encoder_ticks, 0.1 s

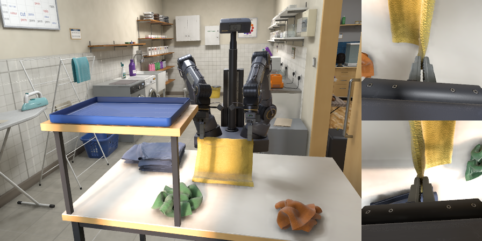R joints -20 29 -1 90 -28 56 -59, 532 -116 963, 26 0 -96, 96 0 26, 4. L joints -48 35 -42 90 0 52 -79, 532 110 965, 26 -1 -97, -97 0 -26, 4. Torso joints 442. Base. Camera 1853 92 1415, -94 -22 -27, -22 97 -3
1817,2374,2032,3073,1729,2682,1380,4,1499,2444,1573,3067,2049,2640,1154,4,442,0,0,2048

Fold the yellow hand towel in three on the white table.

1815,2365,2028,3136,1723,2651,1402,5,1487,2437,1573,3130,2042,2610,1166,5,442,0,0,2048
